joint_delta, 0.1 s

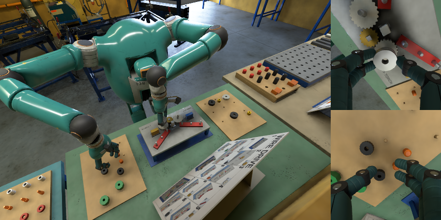R joints 92 77 -92 104 99 -72 -90, 445 -312 66, -1 0 -100, -69 72 1, 29, tips 0 -24 145, 12 22 147, -12 22 147. L joints 104 29 -81 93 -80 83 53, 402 -44 117, -1 0 -100, 85 -52 -1, 31, tips 0 25 145, 12 -24 146, -12 -23 146. Torso joints 486. Base. Camera 809 -193 650, -62 26 -74, 46 89 -7

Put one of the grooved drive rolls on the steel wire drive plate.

R500500500500500500500501t500500500i500500500m500499500 L491497493503486489498485t500485494i500512497m500511496 B500500500
